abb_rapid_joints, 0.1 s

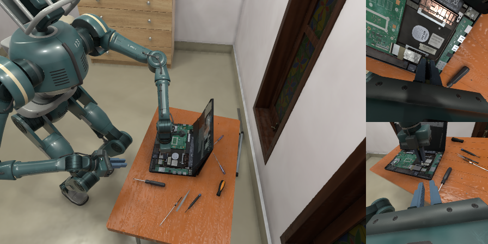R joints -3 40 -34 114 -126 28 -27, 393 -85 134, 52 71 -48, 80 -60 -1, 14. L joints 77 14 -117 67 89 -57 -89, 504 91 64, 1 1 -100, 57 -82 0, 9. Torso joints 239. Base. Camera 894 -559 1069, -30 64 -71, 88 47 5
T_ROB_R: MoveAbsJ [-3.4,40.0,-34.0,114.1,-125.7,27.8,-27.4], vmax, fine, tool0;
T_ROB_R: g_MoveTo 13.5;
T_ROB_L: MoveAbsJ [76.6,14.1,-117.0,66.7,88.6,-57.2,-89.2], vmax, fine, tool0;
T_ROB_L: g_MoveTo 8.8;
Set_torso [238.9];
Set_base [0.0,0.0,0.0];

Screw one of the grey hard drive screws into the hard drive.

T_ROB_R: MoveAbsJ [-3.4,40.0,-33.9,114.3,-125.9,28.0,-27.2], vmax, fine, tool0;
T_ROB_L: MoveAbsJ [76.6,14.2,-117.4,66.6,88.9,-56.9,-120.8], vmax, fine, tool0;
T_ROB_L: g_MoveTo 0.0;
Set_torso [238.0];
Set_base [-0.1,0.1,0.0];
